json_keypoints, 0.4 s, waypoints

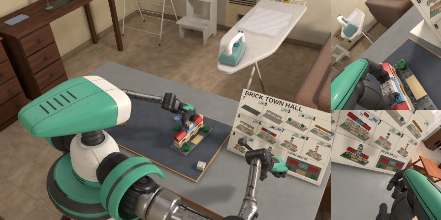R 563 -354 102, 1 1 -100, 98 -22 1, 19, tips 17 23 106, 17 70 108, 6 43 74, -10 40 66, -21 39 60. L 554 97 104, 1 -1 -100, -99 -14 -1, 26, tips 14 -26 124, 23 -67 125, 6 -67 125, -10 -43 56, -22 -42 51. Base. Camera -217 -744 1148, 46 61 -64, 75 -65 -8
{"right": {"points": [562.3, -354.8, 222.2, 544.5, -349.6, 102.1, 582.1, -357.9, 102.3], "thumb": [17.1, 23.3, 106.3], "index": [16.8, 70.2, 108.1], "middle": [6.3, 43.5, 74.1], "ring": [-9.5, 40.4, 66.5], "little": [-21.4, 39.2, 60.0]}, "left": {"points": [552.2, 98.5, 224.2, 531.3, 93.7, 103.9, 576.5, 100.0, 104.5], "thumb": [14.4, -26.1, 123.9], "index": [23.5, -66.8, 125.3], "middle": [6.0, -66.7, 125.0], "ring": [-9.9, -43.1, 55.9], "little": [-21.9, -42.0, 50.9]}, "base": [0.0, 0.0, 0.000]}

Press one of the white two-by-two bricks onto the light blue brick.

{"right": {"points": [563.1, -354.6, 221.8, 545.1, -349.4, 101.7, 582.9, -357.7, 101.9], "thumb": [17.6, 22.8, 106.7], "index": [16.9, 70.9, 108.1], "middle": [6.2, 43.4, 74.8], "ring": [-9.5, 40.4, 66.6], "little": [-21.3, 39.2, 60.0]}, "left": {"points": [552.0, 98.6, 211.9, 537.8, 95.1, 91.8, 568.3, 99.4, 92.1], "thumb": [16.6, -53.1, 114.9], "index": [21.8, -53.2, 121.5], "middle": [5.5, -53.3, 119.6], "ring": [-10.0, -43.3, 55.7], "little": [-21.6, -42.0, 51.1]}}
